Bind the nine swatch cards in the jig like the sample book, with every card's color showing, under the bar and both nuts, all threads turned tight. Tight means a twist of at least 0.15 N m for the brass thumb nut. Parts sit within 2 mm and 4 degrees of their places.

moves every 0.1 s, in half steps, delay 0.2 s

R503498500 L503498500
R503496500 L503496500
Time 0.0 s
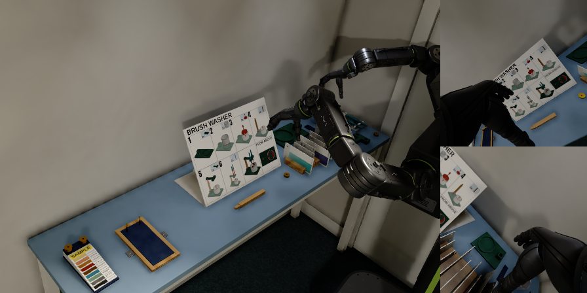C535 R630712665500600500424500565081t513490603i518589604m503590605r489590602l476588586e723669664 L571702568500600500576500435081t513510603i518411604m503410605r489410602l476412586e606675481

R503488500e497490500 L503488500e499488502
R503478500e497478500 L503476500e499476502
R503464500e497464500 L503462500e499462502
R503452500e497454500 L503452500e499452502
R503440500e498446499 L503440500e500444503
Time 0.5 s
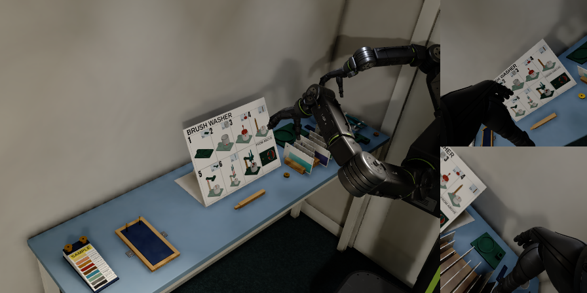C535 R630711665500600500424500565081t513490603i518589604m503590605r489590602l476588586e723668664 L571701568500600500576500435081t513510603i518411604m503410605r489410602l476412586e606674481

R503434500e498444499 L503434500e499440504
R503434500e498444499 L503434500e500440503
R503440500e497446500 L503438500e500442503
R501444498e497446500 L503442500e499444502
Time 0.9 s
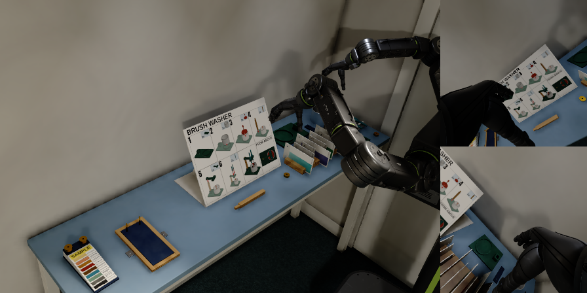C535 R630702665500600500424500565081t513490603i518589604m503590605r489590602l476588586e723659664 L571692568500600500576500435081t513510603i518411604m503410605r489410602l476412586e606665481

R501444498e497446500 L503444500e499444502
R501444498e497444500 L501444498e499444502
R503442500e498444499 L502444497e499444502
R504446498e500446500 L504446498e499446502
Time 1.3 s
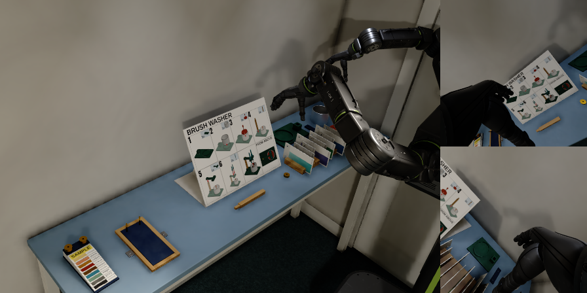C535 R630693665500600500424500565081t513490603i518589604m503590605r489590602l476588586e723650664 L571683568500600500576500435081t513510603i518411604m503410605r489410602l476412586e606656481

R504446498e498448499 L504446498e499446502
R503448500e497450500 L503448500e499448502
R503448500e497450500 L503446500e499446502
R503448500e497448500 L503446500e499446502
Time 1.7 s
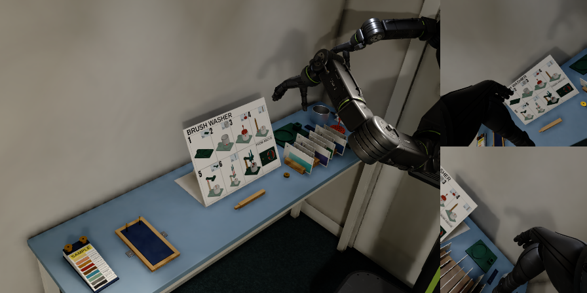C535 R630683665500600500424500565081t513490603i518589604m503590605r489590602l476588586e723641664 L571674568500600500576500435081t513510603i518411604m503410605r489410602l476412586e606647481

R503444500e497446500 L503444500e499444502
R503444500e497446500 L503444500e499444502
R503442500e497446500 L503442500e500444503
R503446500e497448500 L503446500e499446502
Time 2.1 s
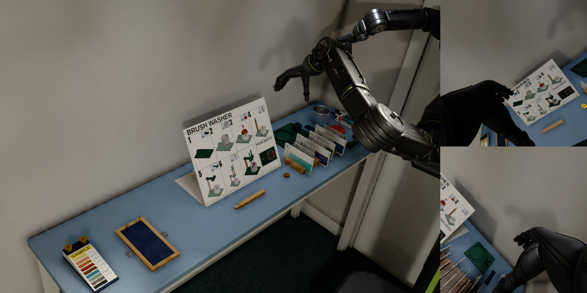C535 R630674665500600500424500565081t513490603i518589604m503590605r489590602l476588586e723632664 L571664568500600500576500435081t513510603i518411604m503410605r489410602l476412586e606638481

R503446500e497448500 L503446500e499446502
R503450500e499448502 L503450500e499448502
R503458500e499450502 L503458500e497450500
R504470498e499462502 L503470500e497462500
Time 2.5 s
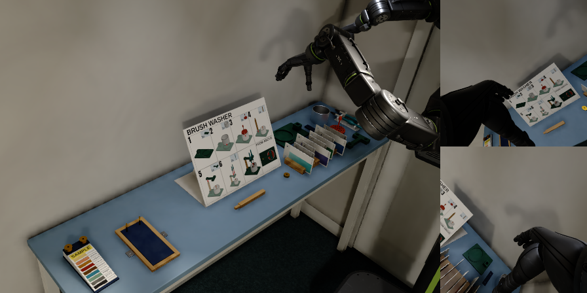C535 R630664665500600500424500565081t513490603i518589604m503590605r489590602l476588586e723623664 L571654568500600500576500435081t513510603i518411604m503410605r489410602l476412586e606628481

hold
hold
L503496500
hold
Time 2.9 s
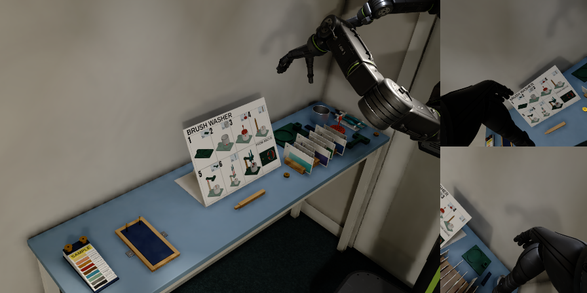C535 R630659665500600500424500564081t513490603i518589604m503590605r489590602l476588586e723616664 L571649568500600500576500436081t513510603i518411604m503410605r489410602l476412586e606622481

R503496500
hold
hold
R503498500 B500502499
B502508495
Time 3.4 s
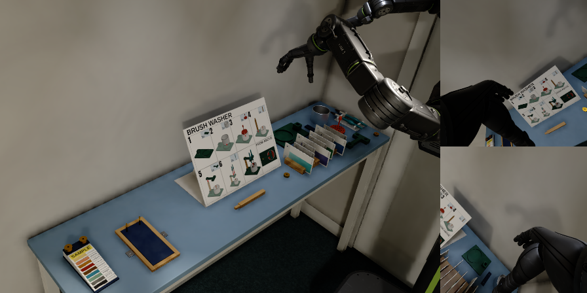C535 R630658665500600500424500565081t513490603i518589604m503590605r489590602l476588586e723615664 L570649568500600500576500435081t513510603i518411604m503410605r489410602l476412586e606622481

B504517489
B506526483
B508535478
B510543473
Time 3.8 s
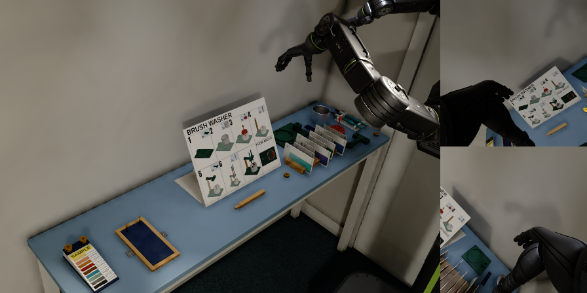C535 R630659665500600500425500566081t513490603i518589604m503590605r489590602l476588586e722615662 L568648569500600500575500434081t513510603i518411604m503410605r489410602l476412586e602622481

B512550469
B513555466
B514558463
B515560461
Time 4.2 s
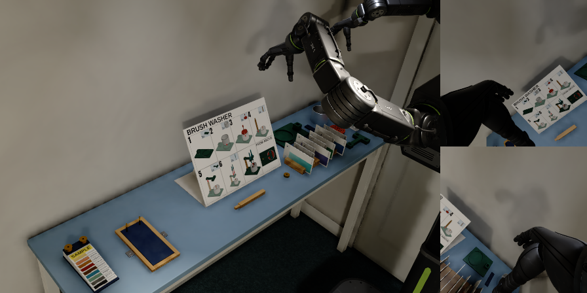C535 R623658659500600500431500572081t513490603i518589604m503590605r489590602l476588586e716615650 L554649569500600500569500428081t513510603i518411604m503410605r489410602l476412586e583622479

B516562461
B515561461
B514559462
L504498498 B513556465
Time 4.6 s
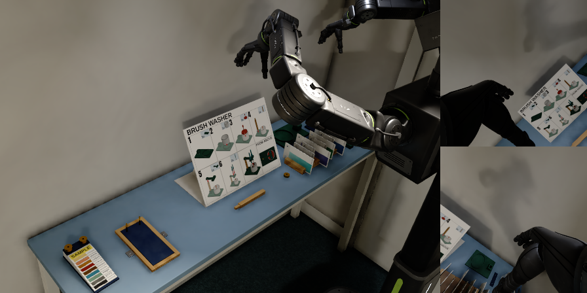C535 R616658653500600500438500579081t513490603i518589604m503590605r489590602l476588586e706615634 L538648571500600500562500421081t513510603i518411604m503410605r489410602l476412586e554622479

B512551468
B511544472
B509537476
B507529482
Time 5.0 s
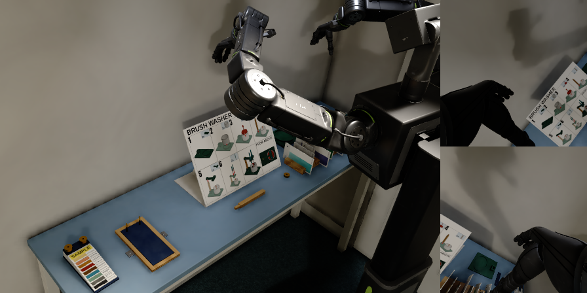C535 R605658648500600500448500585081t513490603i518589604m503590605r489590602l476588586e696615619 L518649575500600500552500415081t513510603i518411604m503410605r489410602l476412586e528622481

B504519488
B502509494
hold
hold
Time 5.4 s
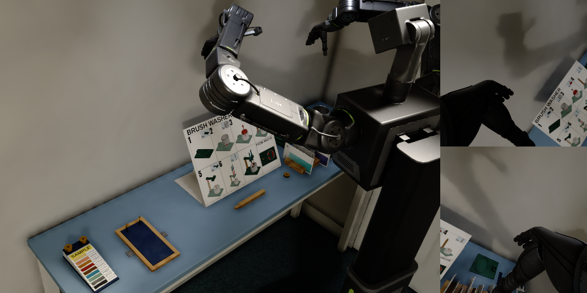C535 R601659647500600500452500588081t513490603i518589604m503590605r489590602l476588586e689616612 L511649578500600500548500412081t513510603i518411604m503410605r489410602l476412586e514621484

hold
hold
hold
hold
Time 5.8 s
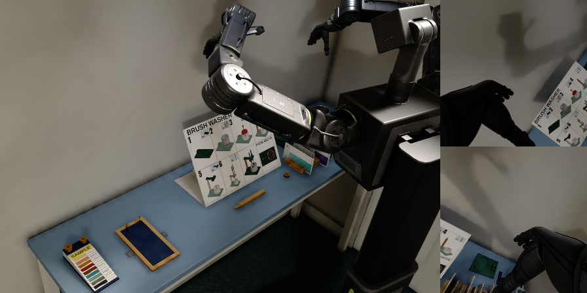C535 R603658647500600500452500588081t513490603i518589604m503590605r489590602l476588586e689615612 L512648578500600500548500412081t513510603i518411604m503410605r489410602l476412586e513622484

hold
hold
hold
hold
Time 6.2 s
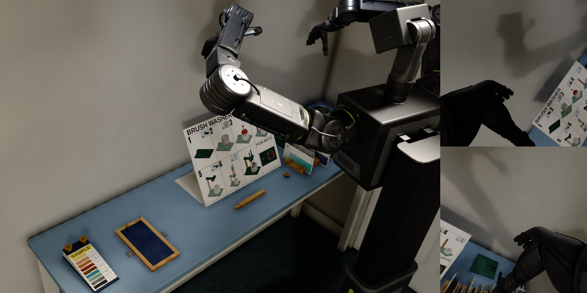C535 R602658647500600500452500588081t513490603i518589604m503590605r489590602l476588586e689615612 L511649578500600500548500412081t513510603i518411604m503410605r489410602l476412586e513622484

hold
hold
hold
Lr500502500
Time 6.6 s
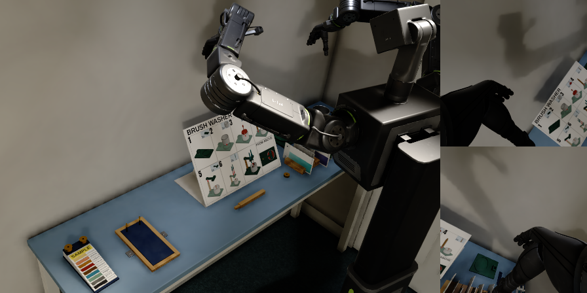C535 R602658647500600500452500588081t513490603i518589604m503590605r489590602l476588586e689615612 L512649578500600500548500412081t513510603i518411604m503410605r489410602l476412586e513622484

Li501500500m501500500r500521501l501508504
Li502500500r501546487l503534504
Lm502500500r502551465l506553486
Lr502534454l505545465
Lr501512467l503522463
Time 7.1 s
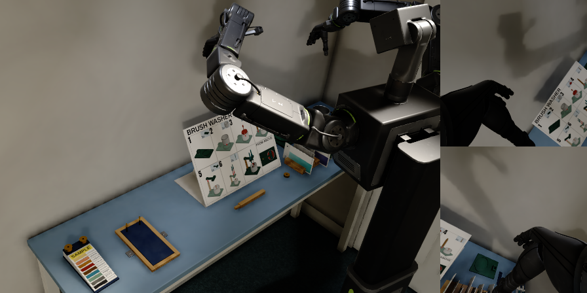C535 R602658647500600500452500588081t513490603i518589604m503590605r489590602l476588586e689615612 L511649578500600500548500412081t513510603i518411604m504410605r489422603l477417588e513622484

Lr501502488l500503478
Lr500500498l500500493
Lr500500498l501500498
L502500501500500503500l500500497
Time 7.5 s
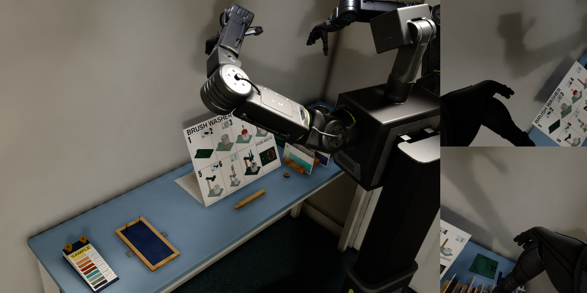C535 R602658647500600500452500588081t513490603i518589604m503590605r489590602l476588586e689615612 L511649578500600500548500412081t513510603i520411604m505410605r491466558l482468556e513622484

L498504509502504507500
L493510522504506515500r500500499
L490518537506512525500
L489524552509518534500e493504530
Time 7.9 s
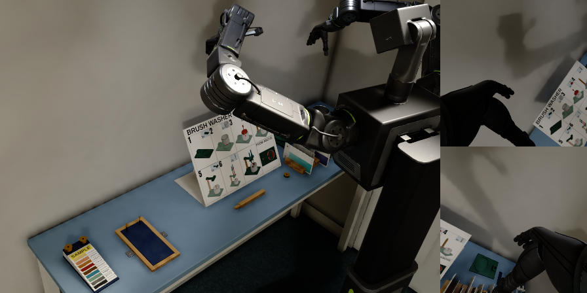C535 R602658647500600500452500588081t513490603i518589604m503590605r489590602l476588586e689615612 L511649579498600501547502412081t513511603i520411604m505410605r492466556l482468551e513622484

L492530564512524541500e490508537
L501534576514534548500e489512544
L514540588517544555500e489514552
L535548596519558559500e487520558
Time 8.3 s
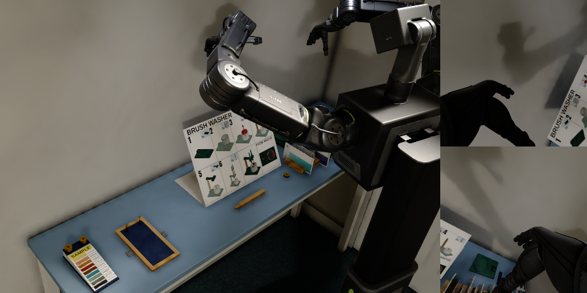C535 R602658647500600500452500588081t513490603i518589604m503590605r489590602l476588586e689615612 L508653589479598507536514408081t513511603i520411604m505410605r492466556l482468550e512622489

L560554600521570563500e486528562
L580554597524580565500e485538561
L589550584526588569500e483548552
L584534565528590576500e480556533
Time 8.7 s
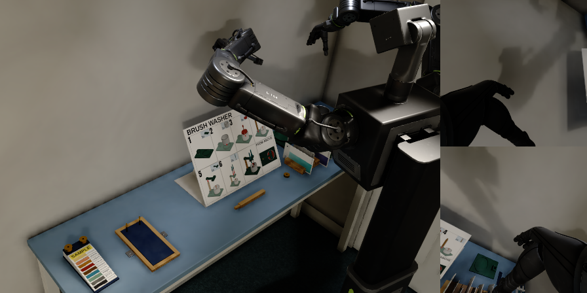C535 R602658647500600500452500588081t513490603i518589604m503590605r489590602l476588586e689615612 L513661606453584527496529404081t513511603i520411604m505410605r492466556l482468550e510624498

L569520544531588586500e480566517
L555512523535584594500e478572496
L545514506536580602500e479574484
L543524489533576610500e482572477
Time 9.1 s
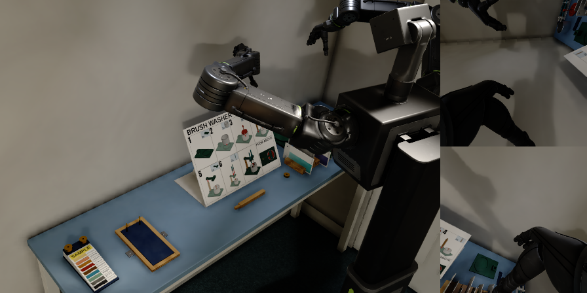C535 R602658647500600500452500588081t513490603i518589604m503590605r489590602l476588586e689615612 L524665618445558560445529422081t513511603i520411604m505410605r492466556l482468550e507632505

L542540474531572616500e486568472
L540556463527568618500
L535574454522564618500
L528590446516560619500
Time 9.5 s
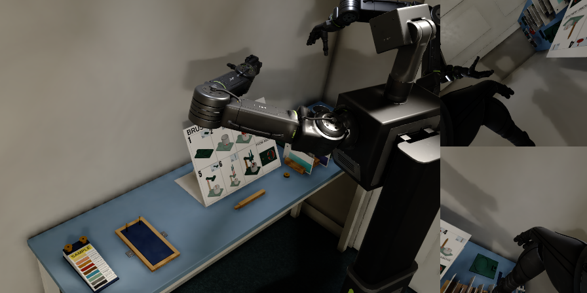C535 R602658647500600500452500588081t513490603i518589604m503590605r489590602l476588586e689615612 L532667619458511590409494458081t513511603i520411604m505410605r492466556l482468550e504644501

L517602440510556617500e496548465
L505608439505552614500e498542466
Re499504502 L491610438500546610500e502538467
L480608440496542602500e504530468
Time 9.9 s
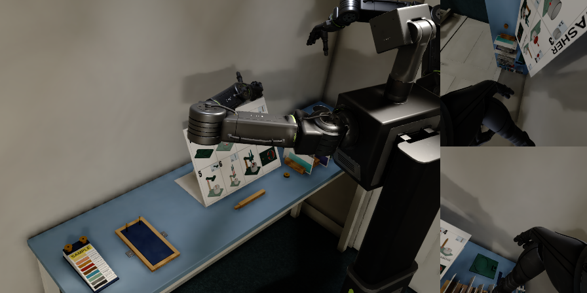C535 R602658647500600500452500588081t513490603i518589604m503590605r489590602l476588586e689615612 L538680611495484599424436486081t513511603i520411604m505410605r492466556l482468550e503653495

L471600441492538594500e504524471
L466592445491532586500e504516475
L464578451489528574500e504514478
L465564456491522563500e504514481
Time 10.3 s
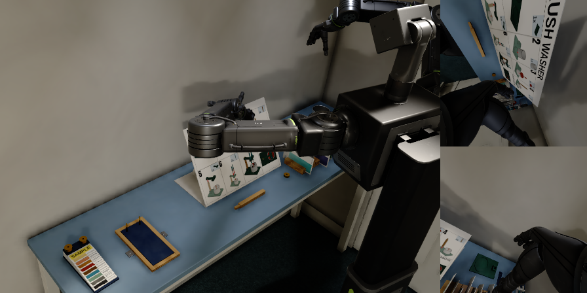C535 R602658647500600500452500588081t513490603i518589604m503590605r489590602l476588586e689616612 L536701599532495595479402502081t513511603i520411604m505410605r492466556l482468550e504659489

L469550464490518550500
L474538471494512538500
L483524480495508526500
hold
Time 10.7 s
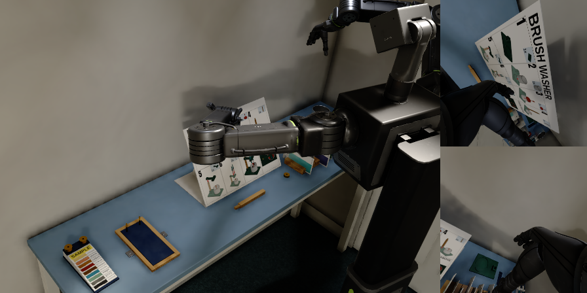C535 R602658647500600500452500588081t513490603i518589604m503590605r489590602l476588586e689615612 L531713592543514589516402508081t513511603i520411604m505410605r492466556l482468550e505661485

hold
hold
hold
hold
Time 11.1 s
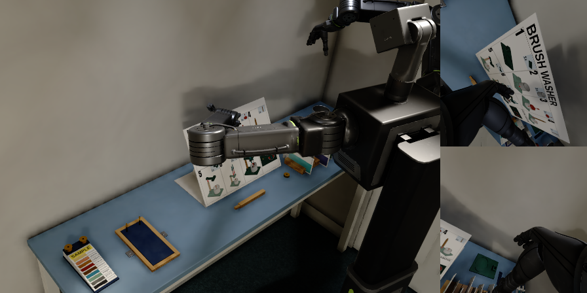C535 R602658647500600500452500588081t513490603i518589604m503590605r489590602l476588586e689615612 L529716590543519588525403509081t513511603i520411604m505410605r492466556l482468550e505661484

hold
L504498498
hold
L504498498
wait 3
Rr500497501
Ri501500500m501500500r500480500l501490505
Ri502500500r501451484l504464503
Rm502500500r502449462l506447484
Rr502466457l505457462
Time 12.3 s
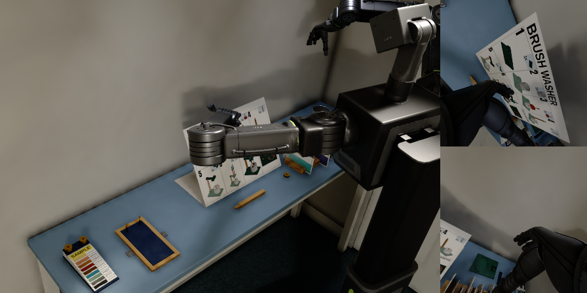C535 R602658647500600500452500588081t513490603i518589604m504590605r489577603l477583589e689615612 L529715590543519588524403509081t513511603i520411604m505410605r492466556l482468550e505661484

Rl502480462
hold
hold
Rr500501496l500501497
